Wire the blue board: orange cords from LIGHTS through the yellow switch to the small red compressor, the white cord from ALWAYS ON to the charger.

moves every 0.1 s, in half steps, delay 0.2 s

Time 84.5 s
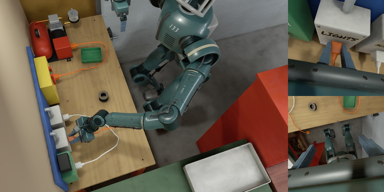C564 R490734455500600500465500594110e490694528 L438820347433571477467500594024e544755351

hold
hold
L483500492
L493502496500500503500
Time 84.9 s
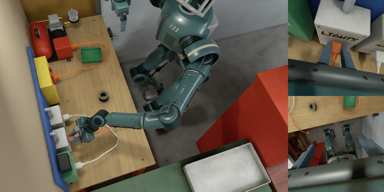C564 R490734455500600500465500594110e490694528 L438820347433571477467500594024e544755351

L499502499
L501502501500500500500
L501502501
hold
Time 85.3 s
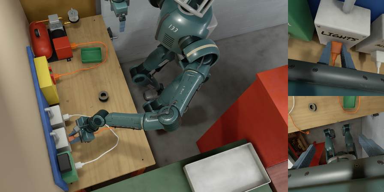C564 R489735455500600500465500594110e490694528 L438820347433571477467500594024e545755350

hold
L503502500500500500517
hold
hold
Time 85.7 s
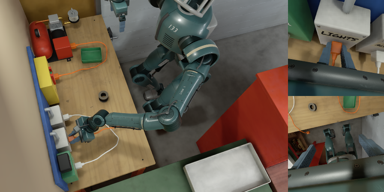C564 R489735455500600500465500594110e490694528 L438820347433571476467500594024e545755350

hold
L504494504
L513486507
L526474510501502499500
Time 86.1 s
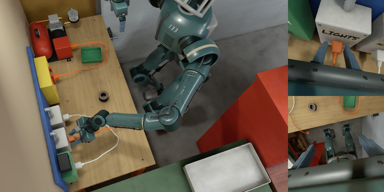C564 R489735455500600500465500594110e490694528 L439820347433571476467500594041e546755350

L539464514503506497500
L543460518501512496500
L545464520503518494500
L537470519503520491500
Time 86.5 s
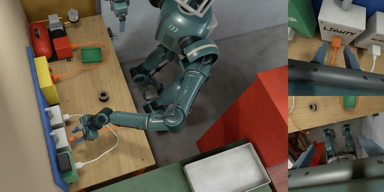C564 R489735455500600500465500594110e490694528 L444815349433571478469500595041e551752347

L529478513503518491500e527478492
L519486509501512496500e518482495
L510496504501506499500
L501500501
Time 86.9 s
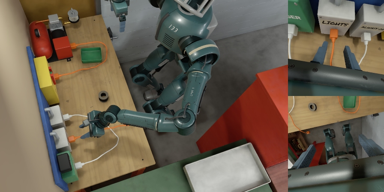C564 R489735455500600500465500594110e490694528 L452809353435575487481500598041e559748344

hold
hold
B495500500
B483500500
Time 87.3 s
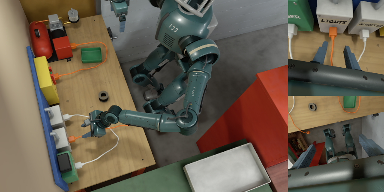C564 R489735455500600500465500594110e490694528 L453808353435575490484500599041e560747344

B468501500
B459501500
B460501500
B472500500
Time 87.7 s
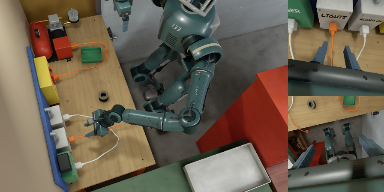C564 R495735456500600500465500594110e496694530 L459809355435575490484500599041e566747346

hold
hold
hold
hold
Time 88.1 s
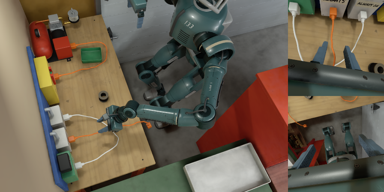C564 R508734461500600500465500594110e508693534 L471808359435575489484500599041e578747350

hold
hold
hold
L506502503501506499511
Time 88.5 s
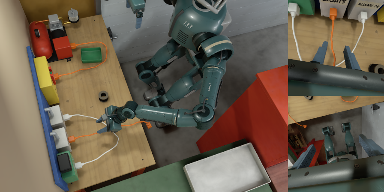C564 R506735461500600500465500594110e507694534 L470808359435575489484500599041e577747350

L511502505501512496500
L517504508500518494500
L522506512500522492500
L530508515500528489500
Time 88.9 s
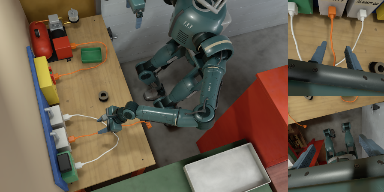C564 R506735460500600500465500594110e507694534 L471808360436576493488500599051e578747350

L534508516501532487500
L536508517501534487500
L536510517498536487500
L537510516498538487500
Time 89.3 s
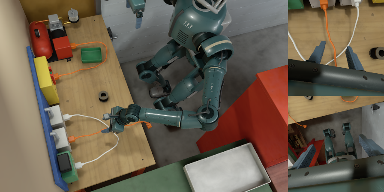C564 R506735461500600500465500594110e507694534 L477810362441581504507500600052e582747349

L537510516498538487500
L537508516495536487500
L539510514495536487500
L539510514495536487500
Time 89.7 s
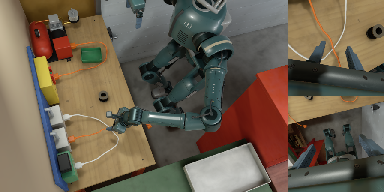C564 R506735460500600500465500594110e507694534 L485812366452586517533500594052e585748348

L539510514494536489500
L539508514491536489500
L540508513491536489500e503492500
L540508513491536489500e503490500
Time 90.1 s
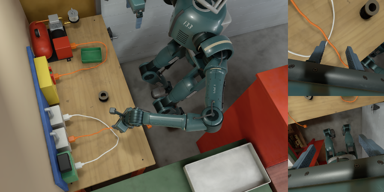C564 R506735460500600500465500594110e507694534 L493814369465590524556500583052e586748348

L537508513491536489500
L539510511490536490500
L539508511490538493500
L539508511490536493500
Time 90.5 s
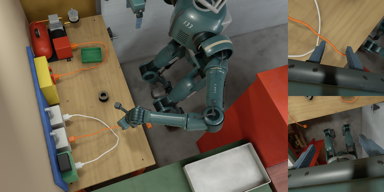C564 R506735460500600500465500594110e507693534 L501816371478594525576500565052e586747348

L537508510490536493500
L537510510487536493500
L537510510487536493500
L536510509489536495500
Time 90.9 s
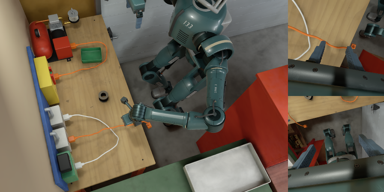C564 R506735461500600500465500594110e507693534 L509817373489597522590500543052e587747348

L536510509489536498500
L537510510487536496500
L534512510487536496500
L534512510487536499500e508494500
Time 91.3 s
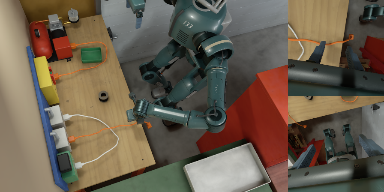C564 R506735460500600500465500594110e507693534 L517820375497599515598500518052e589747347

L534514510487536499500
L533512509486536500500
L531516510487536499500
L531516510487536502500
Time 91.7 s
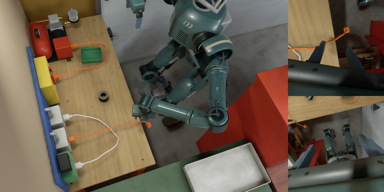C564 R506735460500600500465500594110e507693534 L524822377501600505600500492052e591746347

L531518510487536502500
L531520510487536502500
L529522510487536505500
L527526512487536505500
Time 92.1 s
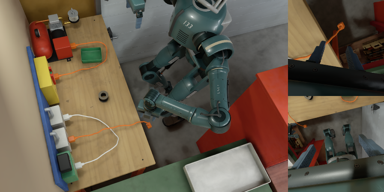C564 R506735460500600500465500594110e507693534 L531826379500600495594499466052e594748347

L529530513487536505500
L526534513487536505500
L525540515486536506500
L522548515485536505500
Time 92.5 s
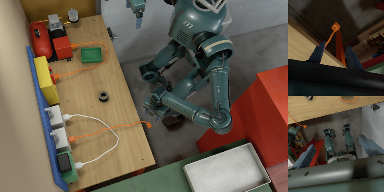C564 R506735460500600500465500594110e507693534 L537831381494599486582497443052e596750347

L520554516485534505500e494536500
L517554514486532506500e496544504
L517550514488530507500
L513542512490528507500
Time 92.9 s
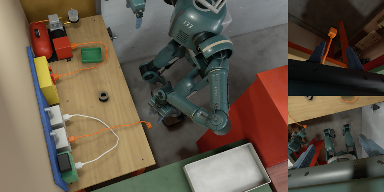C564 R506735461500600500465500594110e507693534 L541841384485596478565492424052e595755347

L512534511492524506500e506528503
L507526507493518504500
L506518505496512502500
L502510504499506501500
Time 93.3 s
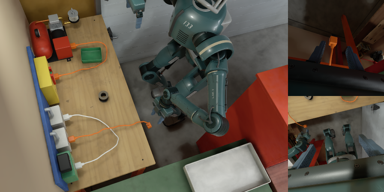C564 R506735461500600500465500594110e507693534 L544850387476594474549489414052e595761348

L501504501
hold
hold
L496510496501500501489
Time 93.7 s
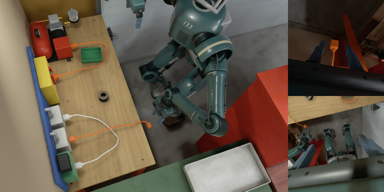C564 R506735461500600500465500594110e507694534 L545853388473593474545488411052e595763348

L488520492504500504500
L484530488504502507500
L483534486504502507500
L483532486504502504500e507518504
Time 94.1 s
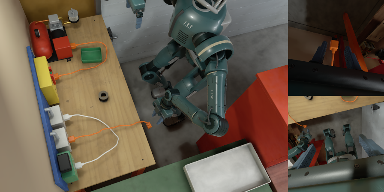C564 R506735461500600500465500594110e507694534 L544855387472593475545490411041e595764348

L481528488504500504500e506516503
L484522488
L484516491
L487512493
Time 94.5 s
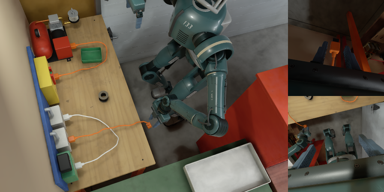C564 R506735460500600500465500594110e507693534 L540861384468592478544494410041e596767349

L490508496
L494504497
hold
hold
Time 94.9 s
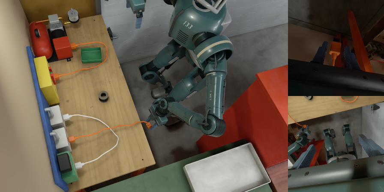C564 R506735460500600500465500594110e507694534 L537864383468592479544495410041e594768349

L500500500500500500460
hold
hold
hold
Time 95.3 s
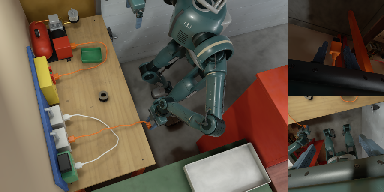C564 R506735460500600500465500594110e507694534 L537864383468592479544495410036e594768349

hold
hold
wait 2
L500488500501492496500
L499474501504482493500
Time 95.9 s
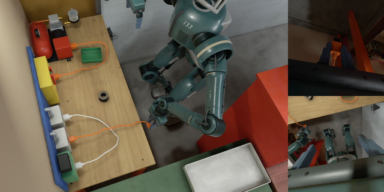C564 R506735460500600500465500594110e507694534 L537864383468592479544495410024e594768349

L497458500505474491500
L494448500508466488500
L493436499509462487500
L493426502511462488500
